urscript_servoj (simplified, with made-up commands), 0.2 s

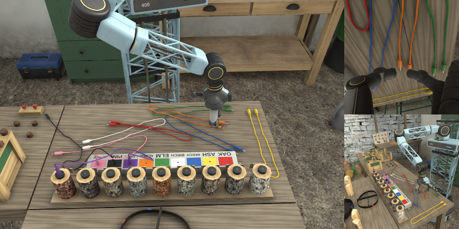R joints 41 91 61 117 75 -56 114, 583 143 852, 2 15 -99, -83 56 6, 23, tips 0 -24 158, 30 123 159, 0 22 160, -30 123 159. Torso joints 721. Camera 1418 -291 1751, -70 19 -69, 28 96 -1
servoj([0.7096, 1.5855, 1.0625, 2.0417, 1.3136, -0.9792, 1.9903])
rq_move(217)
set_thumb([0.000, -0.024, 0.158])
set_index([0.030, 0.123, 0.159])
set_middle([0.000, 0.022, 0.160])
set_ring([-0.030, 0.123, 0.159])
set_torso([0.721])

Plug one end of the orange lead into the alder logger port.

servoj([0.7218, 1.6043, 1.0340, 2.0340, 1.2862, -0.9578, 1.9609])
rq_move(218)
set_index([0.030, 0.125, 0.156])
set_middle([0.000, 0.022, 0.161])
set_ring([-0.030, 0.125, 0.156])
